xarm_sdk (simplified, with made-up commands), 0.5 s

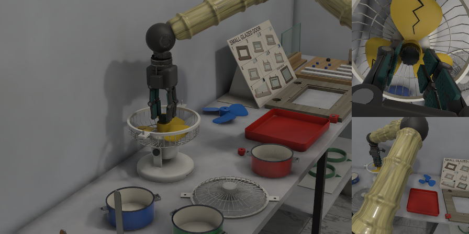R 845 -171 197, 0 -1 -100, -100 9 0, 38. Camera 294 1286 822, 31 -87 -38, -95 -32 -2
arm.set_servo_cartesian([845.2, -170.9, 197.4, 179.9, -0.4, -94.9])
arm.set_gripper_position(287)

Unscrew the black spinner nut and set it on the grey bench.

arm.set_servo_cartesian([845.3, -170.9, 197.1, 180.3, -0.2, -158.3])
